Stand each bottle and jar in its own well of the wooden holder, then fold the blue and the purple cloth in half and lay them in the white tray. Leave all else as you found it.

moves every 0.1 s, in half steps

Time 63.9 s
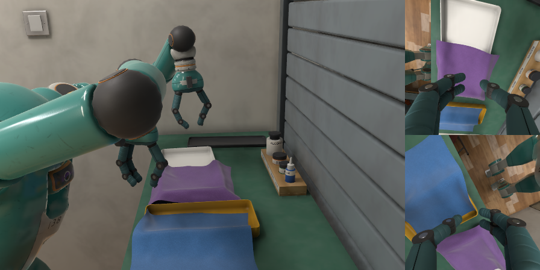C518 R463595453500600500407500536026t500475645i512518646m488518646e475532378 L487580519507599492598494517026t500522645i512480647m488479647e450563578

R506532540500466500500t500509498i500496499m500496499 L436526486517530514500e491462504
R504530540500466500500t500502501i500504501m500504501 L433540488512522511500e473464519
R504528540500466500500 L427552488507512508500e461468528
R504524538500470500500 L432560493e458480526
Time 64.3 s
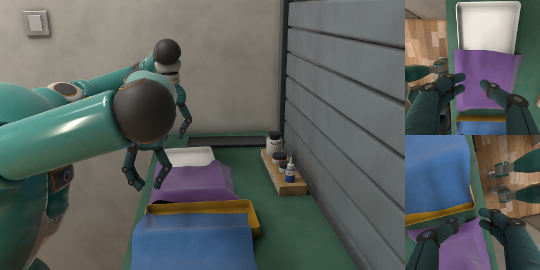C518 R464600461500600499401500514024t500479645i512519646m488519646e478537388 L474588517501600500600499503026t500522645i512480647m488479647e445555582

R503520533500474500500 L444562496e462496524
R503516525500480500500 L460550497
R502510517502486498500 L471534500
R500506508 L485518501
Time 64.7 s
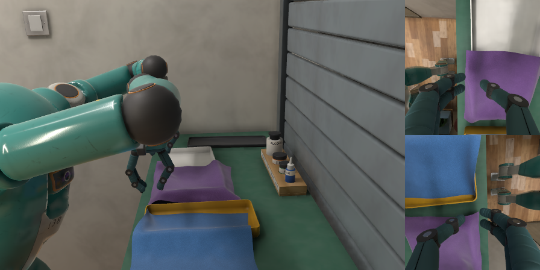C518 R464604467500600500400500498026t500478646i512521647m488521647e480540393 L464600517500600500600500503026t500522645i512480647m488479647e439555586

R500502502500498500500 L496506499
hold
R500500500
L500500500
hold
R505500505 L505500503
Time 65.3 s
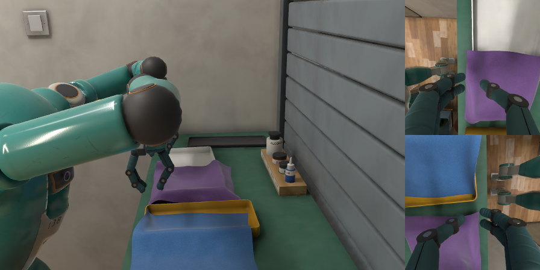C518 R464604467500600500400500497026t500478646i512521647m488521647e480540394 L463600517500600500600500503026t500522645i512480647m488479647e438555586

R515500514500502500500 L516500512500502500500
R527500524500504500500 L530500523
R538500533500504500500 L542500534500504500500
R545500538500504500500 L553500540500506500500
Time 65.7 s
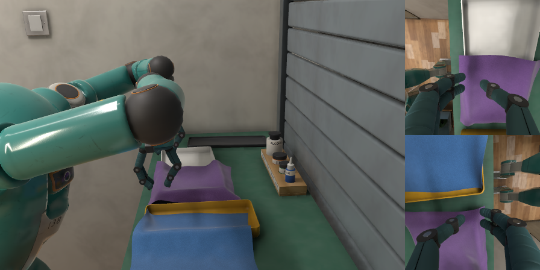C518 R470604472500600500400500499026t500478646i512521647m488521647e480541398 L469600521500600500600500501026t500522645i512480647m488479647e437555587

R546500541500506500500 L560500546500506500500
R544500540e499500534 L560500546500504498500
R543500536500504498500 L553500540502504498500
R536498532502504498500 L542500532502504500500
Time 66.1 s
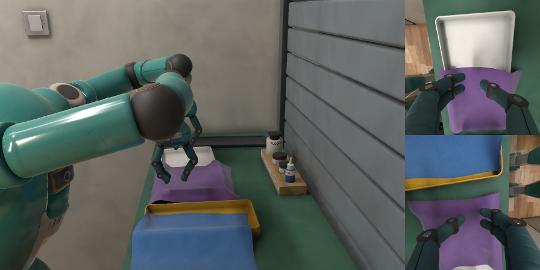C518 R480604480500600499400500503026t500478646i512521647m488521647e480542405 L482600530500600500600500497026t500522645i512480647m488479647e436556587

R527500524 L532500523500504500500
R519500516500502500500 L519500514
hold
L502500500
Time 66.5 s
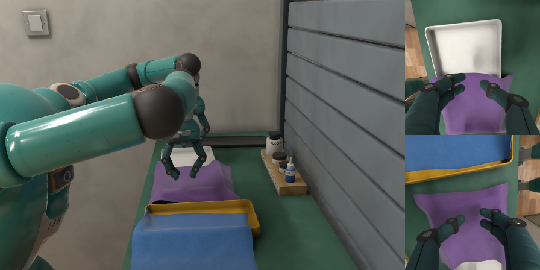C518 R484604484500600500400500505026t500478646i512521647m488521647e480543409 L486600534500600500600500495026t500522645i512480647m488479647e437557587

hold
hold
hold
hold
B494496503
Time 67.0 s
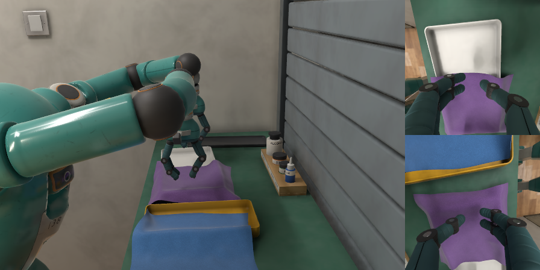C518 R484604484500600500400500504026t500478646i512521647m488521647e480543409 L486600534500600500600500496026t500522645i512480647m488479647e437557587

B484488509
B474479515
B468474518
B467473518
